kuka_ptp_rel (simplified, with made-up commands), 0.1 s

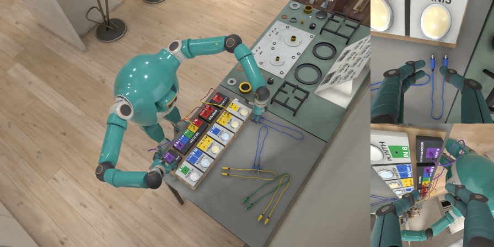R joints 64 78 -21 94 135 -107 -144, 395 -273 196, -36 61 -70, -93 -25 26, 50, tips 0 -34 145, 12 33 147, -12 33 147. L joints 123 55 -120 72 -56 67 125, 594 246 45, -1 -1 -100, -11 99 -1, 28, tips 0 23 146, 12 -22 146, -12 -22 146. Torso joints 441. Base. Camera 920 -509 1475, -39 30 -87, 77 62 -13

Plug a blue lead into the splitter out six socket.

R: GRIP(50.7)
L: PTP_REL {A1 -0.03, A2 -0.03, A3 0.02, A4 -0.05, A5 0.00, A6 0.02, A7 -0.01}
L: GRIP(28.2)
